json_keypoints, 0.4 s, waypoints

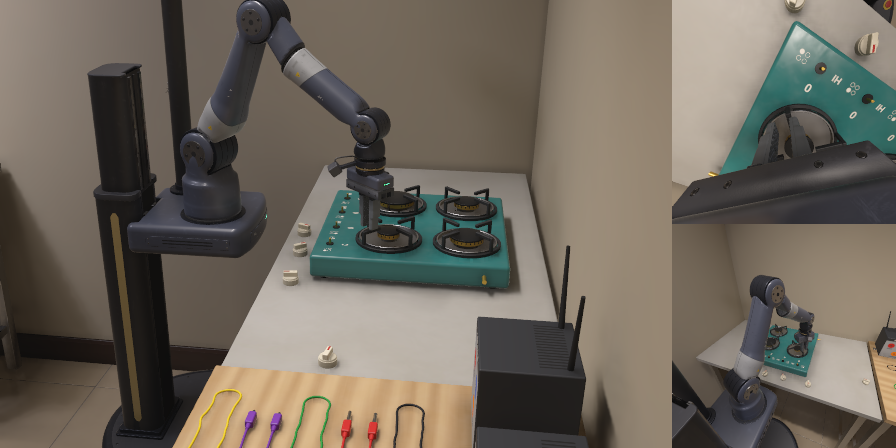R 474 -159 968, 0 0 -100, -72 70 0, 19. Base. Camera 634 -1807 1650, -13 91 -38, 99 14 0
{"arm": {"points": [474.0, -159.3, 1087.6, 488.1, -172.9, 967.7, 460.2, -146.0, 967.6]}, "base": [0.0, 0.0, 0.000]}

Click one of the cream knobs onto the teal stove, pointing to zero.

{"arm": {"points": [459.1, -315.1, 1071.9, 478.3, -327.3, 952.0, 440.7, -303.1, 951.9]}, "base": [0.0, 0.1, 0.000]}
